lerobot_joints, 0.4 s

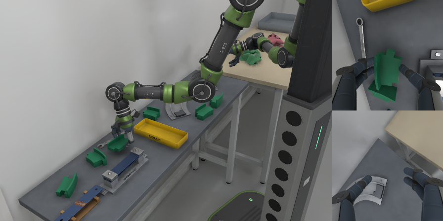R joints 30 2 89 68 -75 67, 580 -326 124, 59 13 -80, -35 -85 -40, 70, tips 0 -44 146, 12 43 146, -12 43 146. L joints 43 14 76 -17 -108 -42, 418 549 58, 27 4 -96, -96 -5 -27, 48, tips 0 33 145, 12 -32 147, -12 -33 147. Torso joints 789. Base. Camera -567 1112 880, 66 -55 -52, -65 -76 -3
{"right_j1.pos": 29.8, "right_j2.pos": 2.0, "right_j3.pos": 88.7, "right_j4.pos": 68.2, "right_j5.pos": -75.0, "right_j6.pos": 67.5, "right_grip.pos": 56, "right_thumb_x.pos": 0.0, "right_thumb_y.pos": -44.2, "right_thumb_z.pos": 145.5, "right_index_x.pos": 11.5, "right_index_y.pos": 43.0, "right_index_z.pos": 146.5, "right_middle_x.pos": -11.5, "right_middle_y.pos": 43.0, "right_middle_z.pos": 146.5, "left_j1.pos": 43.2, "left_j2.pos": 14.3, "left_j3.pos": 76.4, "left_j4.pos": -17.0, "left_j5.pos": -108.3, "left_j6.pos": -42.2, "left_grip.pos": 38, "left_thumb_x.pos": 0.0, "left_thumb_y.pos": 32.8, "left_thumb_z.pos": 145.0, "left_index_x.pos": 11.5, "left_index_y.pos": -32.4, "left_index_z.pos": 146.8, "left_middle_x.pos": -11.5, "left_middle_y.pos": -32.7, "left_middle_z.pos": 146.7, "t1.pos": 789.3, "forward.pos": 0.0, "left.pos": 0.0, "turn_left.pos": 0.0}

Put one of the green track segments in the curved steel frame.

{"right_j1.pos": 29.7, "right_j2.pos": 2.0, "right_j3.pos": 88.6, "right_j4.pos": 68.2, "right_j5.pos": -74.9, "right_j6.pos": 67.5, "right_grip.pos": 56, "right_thumb_x.pos": 0.0, "right_thumb_y.pos": -44.4, "right_thumb_z.pos": 145.5, "right_index_x.pos": 11.5, "right_index_y.pos": 42.6, "right_index_z.pos": 146.8, "right_middle_x.pos": -11.5, "right_middle_y.pos": 42.6, "right_middle_z.pos": 146.8, "left_j1.pos": 33.1, "left_j2.pos": 1.9, "left_j3.pos": 98.0, "left_j4.pos": -7.4, "left_j5.pos": -112.4, "left_j6.pos": -19.8, "left_grip.pos": 27, "left_thumb_x.pos": 0.0, "left_thumb_y.pos": 8.2, "left_thumb_z.pos": 138.2, "left_index_x.pos": 11.5, "left_index_y.pos": -12.5, "left_index_z.pos": 141.9, "left_middle_x.pos": -11.5, "left_middle_y.pos": -11.8, "left_middle_z.pos": 141.8, "t1.pos": 789.3, "forward.pos": 0.0, "left.pos": 0.0, "turn_left.pos": 0.0}
